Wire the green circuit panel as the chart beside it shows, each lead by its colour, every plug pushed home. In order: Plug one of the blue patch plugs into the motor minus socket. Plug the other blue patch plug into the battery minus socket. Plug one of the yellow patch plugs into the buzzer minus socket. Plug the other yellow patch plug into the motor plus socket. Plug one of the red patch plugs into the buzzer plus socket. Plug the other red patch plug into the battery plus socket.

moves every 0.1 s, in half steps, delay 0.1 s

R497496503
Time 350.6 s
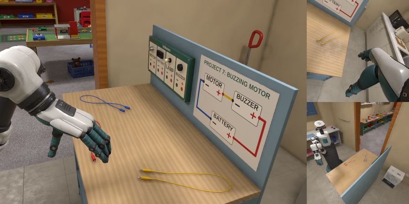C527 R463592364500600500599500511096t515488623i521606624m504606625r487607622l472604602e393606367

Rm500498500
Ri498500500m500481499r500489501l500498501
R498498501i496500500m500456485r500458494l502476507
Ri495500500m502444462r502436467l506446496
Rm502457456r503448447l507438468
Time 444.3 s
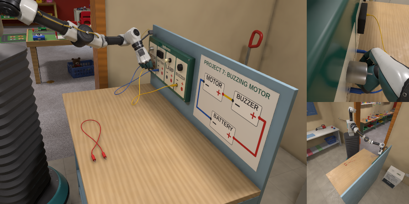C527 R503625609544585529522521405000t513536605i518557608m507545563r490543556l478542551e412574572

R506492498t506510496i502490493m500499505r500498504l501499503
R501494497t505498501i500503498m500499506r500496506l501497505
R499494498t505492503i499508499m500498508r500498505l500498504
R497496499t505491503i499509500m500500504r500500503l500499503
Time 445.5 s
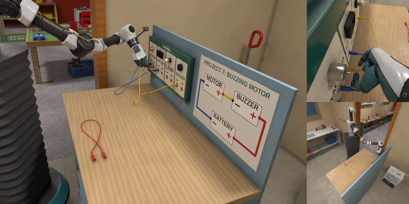C527 R494619605545585529523520405012t518527606i517566608m507543574r490540566l478539559e414583555

R461470484
R473480490
hold
hold
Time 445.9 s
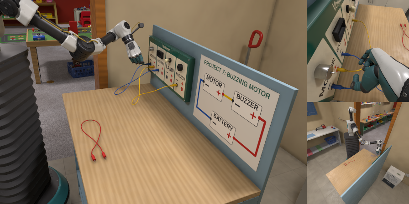C527 R489615603544585529523521405017t517524606i517570608m507543574r490540566l479539559e416583548

hold
hold
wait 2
R499496496
hold
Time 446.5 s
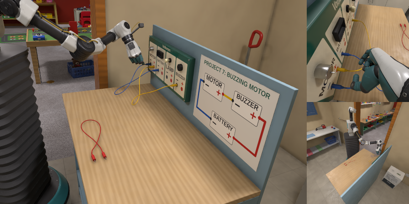C527 R489615603544585529522521405017t517524606i517570608m507543574r490540566l479539559e416583548

hold
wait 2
B499501495
B498503485
B497505473
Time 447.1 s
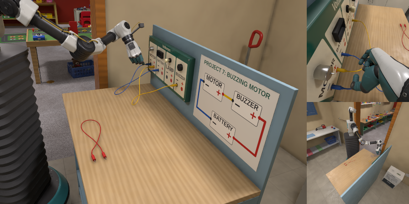C527 R490615601544585528522521405017t517524606i517570608m507543574r490540566l479539559e416583546

B496506462
B494508452
B493510443
B492512436
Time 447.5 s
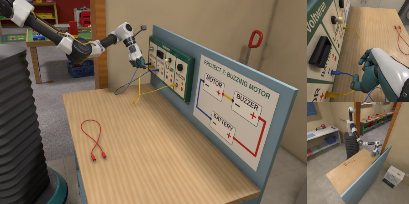C527 R494615577547585523510521403017t517524606i517570608m507543574r490540566l479539559e413583529

B492513430
B491513425
B491514421
R498498501 B491515418
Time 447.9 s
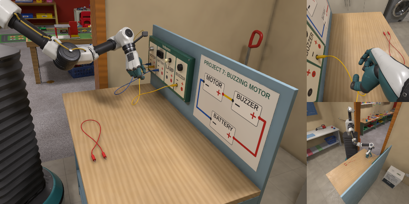C527 R493615535551585513490521403017t517524606i517570608m507543574r490540566l479539559e404583504

B491515417
B491514418
B491514423
B491513427
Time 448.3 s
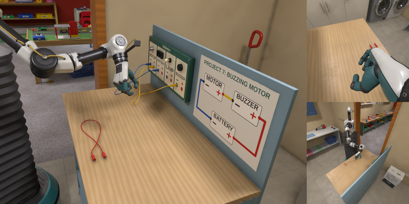C527 R481615488553585501467521408017t517524606i517570608m507543574r490540566l479539559e388583480

B492512432
B493510441
B494509449
B495508459
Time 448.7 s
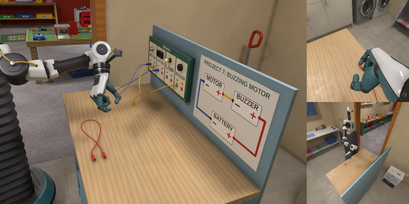C527 R464615454552585491450521416017t517524606i517570608m507543574r490540566l479539559e373583464

B496506468
B498503480
hold
hold
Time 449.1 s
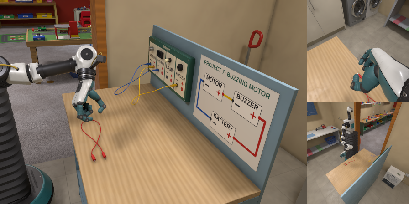C527 R455615440551585486443521420017t517524606i517570608m507543574r490540566l479539559e366583459

hold
hold
hold
hold
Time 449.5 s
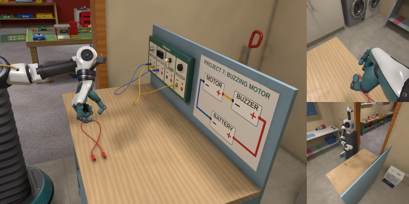C527 R456615440551585486443521420017t517524606i517570608m507543574r490540566l479539559e366583459

hold
hold
hold
R488520508496496501500
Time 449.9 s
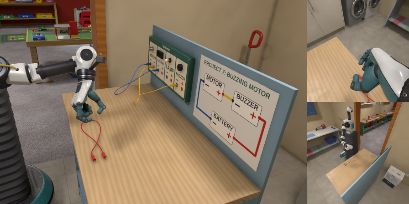C527 R455615440551585486443521420017t517524606i517570608m507543574r490540566l479539559e366583459

R477546514493492504500
R465572522489488506500
R462580524486486507500
R460584524484484508500
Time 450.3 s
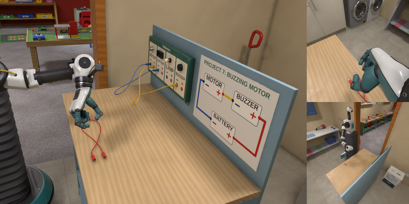C527 R450627443549586484448514415017t517524606i517570608m507543574r490540566l479539559e361590461

R464584523484484508500
R470578519486486507500
R477572514487488506500
R484560508491492505500
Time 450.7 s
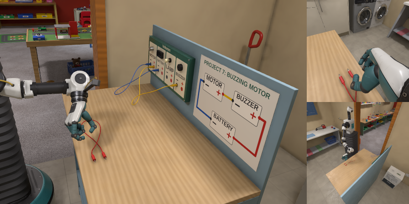C527 R444643447546586480456503410017t517524606i517570608m507543574r490540566l479539559e354597467

R491550503495494504500
R496528501
R498510501
hold
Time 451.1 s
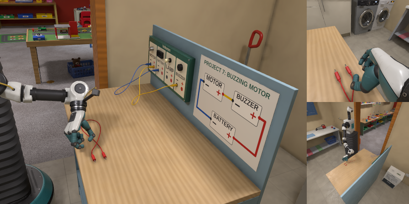C527 R443650447545587479459500409017t517524606i517570608m507543574r490540566l479539559e353599470

hold
R513510489
R528524478
R535534473499500498500
R530534477
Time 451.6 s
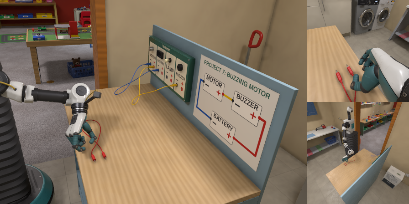C527 R447653444545587479459500409017t517524606i517570608m507543574r490540566l479539559e358598474

R518534485
R506530494
R497526499
R498518501
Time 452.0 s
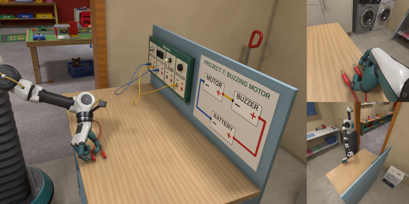C527 R451661441546586479459500409017t517524606i517570608m507543574r490540566l479539559e362596479

R496508501
R498500501
hold
Rt500505500i501496500
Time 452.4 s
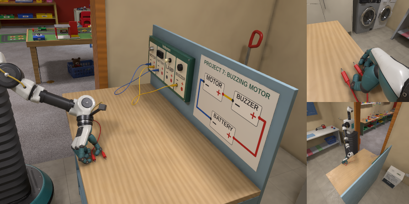C527 R451662441546586479459500409017t517524606i517570607m507543574r490540566l479539559e363595481

hold
Ri501496500
Ri500496500
Ri500496501
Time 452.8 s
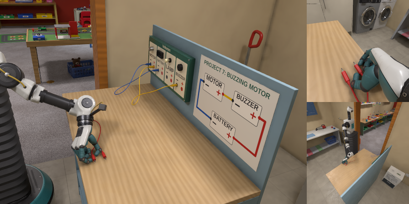C527 R451663441546586479459500409011t518528606i518566607m507543574r490540566l479539559e363595481

Rt499502501i500496501
Rt499503500i500496500
Rt500503500i501495500
Rt500504500i501495500
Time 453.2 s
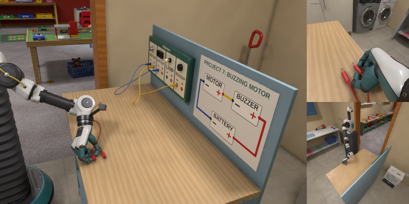C527 R451662441546586479459500409007t518530606i518561608m507543574r490540566l479539559e363595481

Ri501495500
Rt499500500i499500500
Rt500502498i500498498m500500499r500500499
Rt500505497i501495496m500500497r500500497l500500497
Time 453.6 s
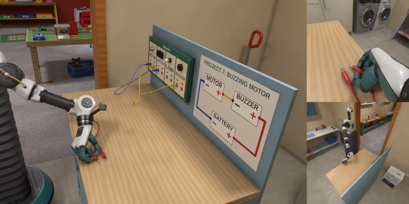C527 R451662441546586479459500409003t518532606i518558608m507543574r490540566l479539559e363595481

Rt501508496i502492496
Rt500505498i501494498m500500497r500500497l501500497
R496496501t500503500i500496499m500500497r500500497l501501498
Rt500501500i500497499m500500497r500500497l501501498
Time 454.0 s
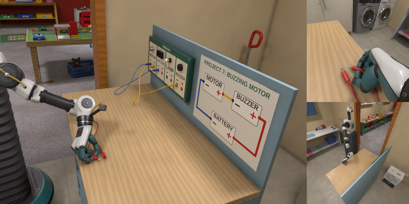C527 R451663441546586479459500409000t518535605i519556607m507543571r490540563l479539556e363595481

Rt501502499i501496498m500500497r500500497l500500498
Rt501504499i501495498m500500497r500500497l500500498
Rt501505498i501494497m500500497l500500498
R498492501t501506497i501493496m500500497r500501497l500501498
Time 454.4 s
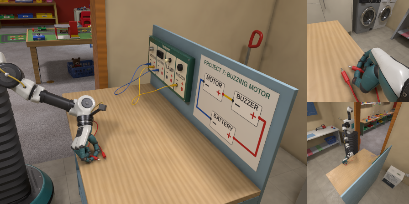C527 R451663441546586479459500409000t518535605i519557607m507543567r490540559l479540553e363595481

R498482501t501507497i501492496m500500497l500501498
R499466498t501505498i501493497m500501498
R501448497502500499500t500502499i500496498m500501498r500501499l500501499
R504432501509500497500t500501499m500501499
